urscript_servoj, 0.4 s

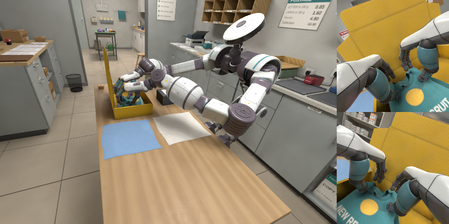R joints 97 37 -53 100 37 -63 47, 915 -89 76, 32 22 -92, 93 13 35, 40, tips 21 28 153, 30 88 154, 6 88 154. L joints 110 33 -71 98 35 -61 63, 916 -2 76, 32 -21 -92, -93 13 -35, 38, tips 21 -29 153, 30 -87 155, 6 -88 154. Torso joints 289. Base. Camera 1046 850 525, -37 -77 -52, -92 39 7
servoj([1.6981, 0.6508, -0.9187, 1.7518, 0.6449, -1.0912, 0.8269]) # right
rq_move(169) # right
set_thumb([0.021, 0.028, 0.153]) # right
set_index([0.030, 0.088, 0.154]) # right
set_middle([0.006, 0.088, 0.154]) # right
servoj([1.9270, 0.5803, -1.2465, 1.7110, 0.6145, -1.0624, 1.0956]) # left
rq_move(174) # left
set_thumb([0.021, -0.029, 0.153]) # left
set_index([0.030, -0.087, 0.155]) # left
set_middle([0.006, -0.088, 0.154]) # left
set_torso([0.289])
set_base([0.000, 0.000, 0.0000])

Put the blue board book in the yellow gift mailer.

servoj([1.6168, 0.6672, -0.8985, 1.8094, 0.4169, -0.9341, 0.9123]) # right
rq_move(152) # right
set_thumb([0.021, 0.023, 0.153]) # right
set_index([0.030, 0.092, 0.154]) # right
set_middle([0.006, 0.092, 0.154]) # right
servoj([1.8603, 0.6020, -1.2388, 1.7692, 0.3353, -0.9656, 1.2167]) # left
rq_move(158) # left
set_thumb([0.022, -0.025, 0.153]) # left
set_index([0.030, -0.091, 0.155]) # left
set_middle([0.006, -0.091, 0.154]) # left
set_torso([0.287])
set_base([0.000, 0.000, -0.0002])
